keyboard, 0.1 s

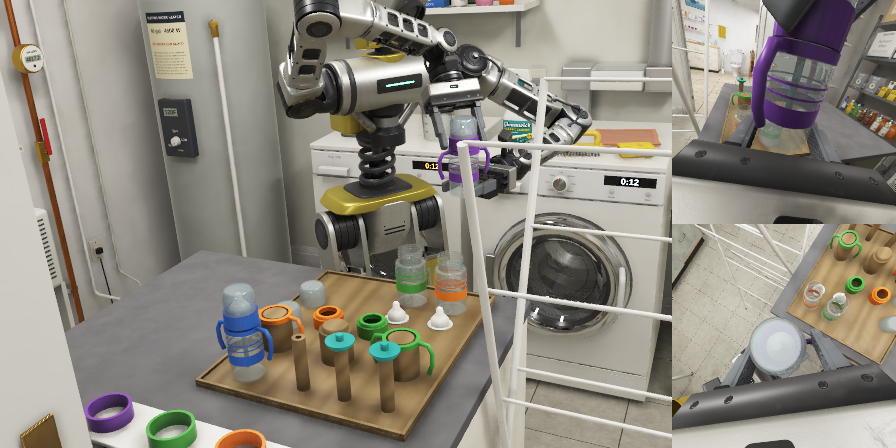R 228 360 1368, 14 84 -53, -97 0 -26, 72. L 221 460 1361, -72 1 -69, -69 0 72, 59. Base. Camera 655, -3 36 93, 100 8 0

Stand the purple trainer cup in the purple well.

R> r1 k5 q1 l2 L> x10
